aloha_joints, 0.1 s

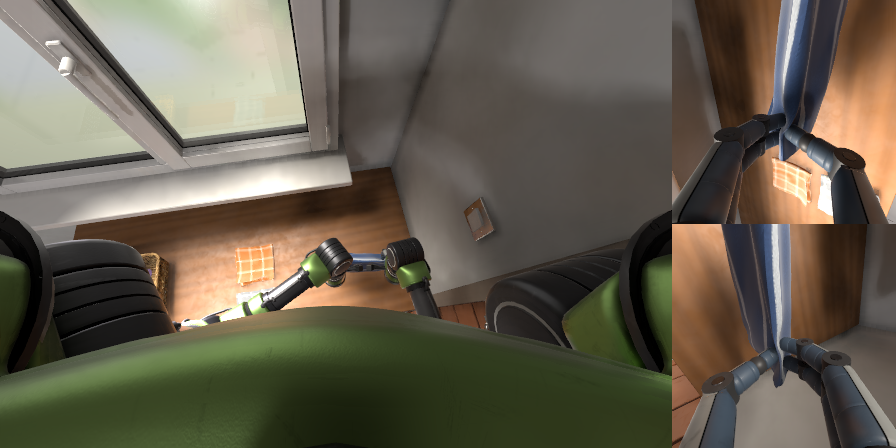R joints -15 -32 120 2 -100 13, 289 -175 216, 46 1 -89, 88 4 46, 0, tips 0 -14 145, 12 3 146, -12 4 146. L joints -54 -17 111 10 -100 57, 281 6 216, 47 2 -88, -88 -3 -47, 0, tips 0 9 142, 12 -5 146, -12 -9 146. Torso joints 841. Base. Head 0 69. Camera 87 0 1071, 36 0 -93, 0 -100 0
[-0.934, -0.302, 1.933, 0.178, -1.748, 0.994, 0.00, 0.000, 0.009, 0.142, 0.012, -0.005, 0.146, -0.012, -0.009, 0.146, -0.267, -0.561, 2.099, 0.043, -1.749, 0.231, 0.00, 0.000, -0.014, 0.145, 0.012, 0.003, 0.146, -0.012, 0.004, 0.146, 0.841, 0.000, 0.000, 0.000, -0.001, 1.200]

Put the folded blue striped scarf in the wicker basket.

[-0.978, -0.380, 2.038, 0.133, -1.750, 1.017, 0.00, 0.000, -0.005, 0.135, 0.012, 0.009, 0.139, -0.012, 0.006, 0.139, -0.434, -0.626, 2.179, 0.059, -1.704, 0.417, 0.00, 0.000, 0.008, 0.135, 0.012, -0.011, 0.138, -0.012, -0.012, 0.138, 0.841, 0.000, 0.000, 0.000, -0.001, 1.199]
